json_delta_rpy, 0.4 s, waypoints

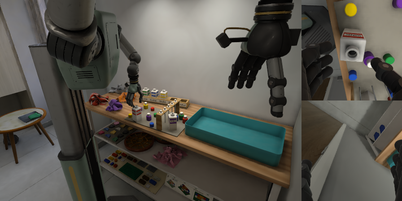R 515 -384 511, 0 0 -100, 0 100 0, 126, tips 0 -75 145, 23 74 147, 0 74 147, -23 74 147. L 160 386 149, 0 0 -100, 74 68 0, 61, tips 0 40 145, 23 -38 147, 0 -38 147, -23 -38 147. Base. Camera 289 -753 670, -2 91 -41, 100 0 -5

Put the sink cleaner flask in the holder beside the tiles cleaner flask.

{"right": {"position": {"x": 0.7, "y": 0.3, "z": -0.2}}, "left": {"position": {"x": -0.7, "y": 1.1, "z": -55.3}, "rotation": {"roll": 0.0, "pitch": 0.1, "yaw": -0.5}, "grip": 0.49, "thumb": {"thumb_x": 0.0, "thumb_y": 1.0, "thumb_z": 0.0}, "index": {"index_x": 0.0, "index_y": -0.1, "index_z": 0.0}, "middle": {"middle_x": 0.0, "middle_y": -0.1, "middle_z": 0.0}, "ring": {"ring_x": 0.0, "ring_y": -0.1, "ring_z": 0.0}}}
